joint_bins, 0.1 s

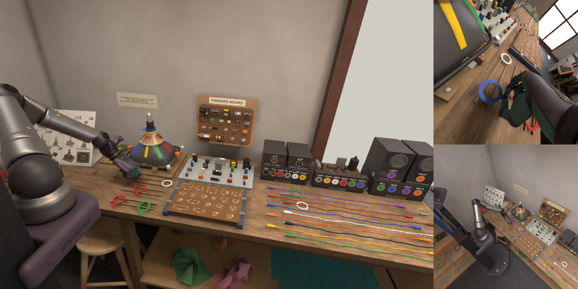R joints -56 67 -51 105 20 38 95, 475 6 33, 0 0 -100, 1 -100 0, 3, tips 18 33 106, 19 58 108, 6 45 63, -10 43 56, -22 41 51. Torso joints 683. Base. Camera -330 -552 708, 87 16 -46, 20 -98 3

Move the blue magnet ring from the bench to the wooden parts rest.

125 129 127 131 131 123 133 0 128 128 128 128 128 128 128 128 128 128 128 128 128 128 128 128 128 128 128
